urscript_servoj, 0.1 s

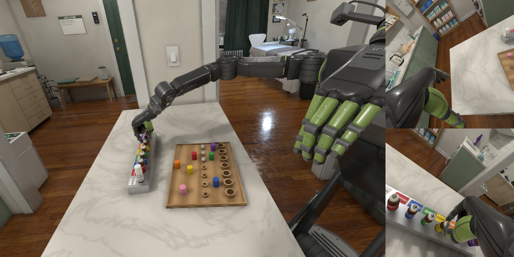R joints 90 49 -101 59 -112 50 -134, 664 -446 90, 3 -1 -100, 91 -41 3, 6, tips 15 31 125, 16 59 126, 6 44 69, -10 41 61, -21 40 55. L joints 113 41 -77 114 82 -98 71, 448 128 335, 0 0 -100, -100 0 0, 96, tips 15 12 123, 21 -106 124, 4 -106 125, -13 -107 122, -28 -104 102. Torso joints 453. Base. Camera 746 290 511, -33 -81 -48, -91 41 -6
servoj([1.5733, 0.8465, -1.7596, 1.0298, -1.9538, 0.8796, -2.3317]) # right
rq_move(240) # right
set_thumb([0.015, 0.031, 0.125]) # right
set_index([0.016, 0.059, 0.126]) # right
set_middle([0.006, 0.044, 0.069]) # right
set_ring([-0.010, 0.041, 0.061]) # right
set_little([-0.021, 0.040, 0.055]) # right
servoj([1.9756, 0.7152, -1.3454, 1.9810, 1.4297, -1.7025, 1.2362]) # left
rq_move(0) # left
set_thumb([0.015, 0.012, 0.123]) # left
set_index([0.021, -0.106, 0.124]) # left
set_middle([0.004, -0.106, 0.125]) # left
set_ring([-0.013, -0.107, 0.122]) # left
set_little([-0.028, -0.104, 0.102]) # left
set_torso([0.453])
set_base([0.000, 0.000, 0.0000])

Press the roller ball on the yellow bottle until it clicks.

servoj([1.5737, 0.8462, -1.7592, 1.0282, -1.9525, 0.8804, -2.3339]) # right
rq_move(224) # right
set_thumb([0.015, 0.026, 0.125]) # right
set_index([0.015, 0.064, 0.126]) # right
set_middle([0.007, 0.044, 0.068]) # right
set_ring([-0.010, 0.041, 0.060]) # right
set_little([-0.021, 0.041, 0.055]) # right
set_base([0.000, 0.000, -0.0001])
